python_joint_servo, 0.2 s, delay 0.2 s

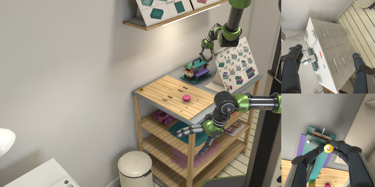R joints 101 21 64 36 -75 103, 37 -753 133, -4 2 -100, -86 50 5, 14, tips 0 -17 144, 12 13 146, -12 15 145. L joints -5 -26 121 0 -85 0, 416 191 198, 76 -7 -65, -64 6 -76, 126, tips 0 75 145, 12 -74 147, -12 -74 147. Torso joints 838. Base. Camera 677 1037 996, -6 -85 -52, -99 10 -6
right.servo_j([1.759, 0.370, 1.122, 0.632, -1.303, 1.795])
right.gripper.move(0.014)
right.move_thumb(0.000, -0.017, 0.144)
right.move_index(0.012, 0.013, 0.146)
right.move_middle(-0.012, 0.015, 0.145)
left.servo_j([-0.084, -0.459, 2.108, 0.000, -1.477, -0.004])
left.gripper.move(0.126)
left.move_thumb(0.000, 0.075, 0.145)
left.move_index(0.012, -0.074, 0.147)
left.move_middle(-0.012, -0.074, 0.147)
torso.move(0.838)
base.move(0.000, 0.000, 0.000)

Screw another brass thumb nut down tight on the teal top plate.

right.servo_j([1.682, 0.257, 1.286, 0.176, -0.895, 2.852])
right.gripper.move(0.001)
right.move_thumb(0.000, -0.003, 0.139)
right.move_index(0.012, 0.004, 0.142)
right.move_middle(-0.012, 0.008, 0.143)
